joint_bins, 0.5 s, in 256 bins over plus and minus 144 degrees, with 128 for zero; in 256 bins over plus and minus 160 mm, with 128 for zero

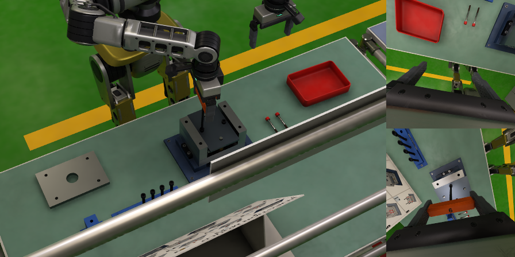R joints 124 20 -117 80 -56 84 157, 488 -96 1155, 0 0 -100, -96 28 0, 89. L joints 120 57 -104 117 -70 93 -127, 371 224 1131, 0 0 -100, -11 -99 0, 110. Torso joints 476. Base. Camera 1295 -699 2374, -49 35 -80, 56 83 2

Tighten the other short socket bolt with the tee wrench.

127 128 130 127 127 130 117 184 128 128 128 128 128 128 128 255 128 128 128 128
